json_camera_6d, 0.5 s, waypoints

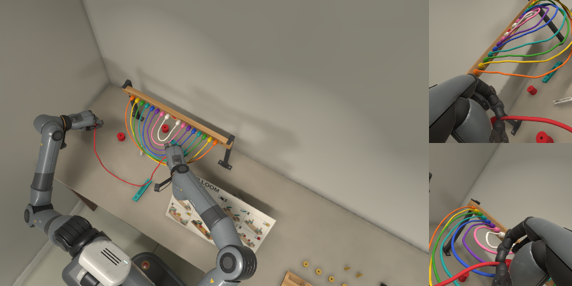R -183 42 1307, -23 -7 97, -9 -99 -10, 0, tips 18 38 108, 24 51 108, 6 45 63, -14 43 56. L -515 -72 1407, 16 19 97, -85 52 4, 0, tips 17 -38 108, 24 -51 109, 6 -45 63, -14 -43 56. Base. Camera 1465, 7 -45 -89
{"right": {"position": [-0.183, 0.042, 1.307], "rotation": [-0.968, 0.110, -0.226, -0.090, -0.991, -0.097], "gripper": 0.000, "thumb": [0.018, 0.038, 0.108], "index": [0.024, 0.051, 0.108], "middle": [0.006, 0.045, 0.063], "ring": [-0.014, 0.043, 0.056]}, "left": {"position": [-0.515, -0.072, 1.407], "rotation": [0.499, 0.832, -0.243, -0.851, 0.524, 0.043], "gripper": 0.000, "thumb": [0.017, -0.038, 0.108], "index": [0.024, -0.051, 0.109], "middle": [0.006, -0.045, 0.063], "ring": [-0.014, -0.043, 0.056]}, "base": [0.000, 0.000, 0.000]}

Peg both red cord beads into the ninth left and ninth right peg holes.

{"right": {"position": [-0.070, 0.009, 1.304], "rotation": [-0.914, 0.339, -0.222, -0.309, -0.937, -0.160], "gripper": 0.000, "thumb": [0.019, 0.052, 0.100], "index": [0.023, 0.039, 0.100], "middle": [0.006, 0.045, 0.063], "ring": [-0.013, 0.043, 0.056]}, "left": {"position": [-0.439, -0.136, 1.388], "rotation": [0.279, 0.917, -0.284, -0.863, 0.369, 0.345], "gripper": 0.001, "thumb": [0.019, -0.049, 0.102], "index": [0.023, -0.042, 0.103], "middle": [0.006, -0.045, 0.063], "ring": [-0.013, -0.042, 0.056]}, "base": [0.000, 0.000, 0.000]}
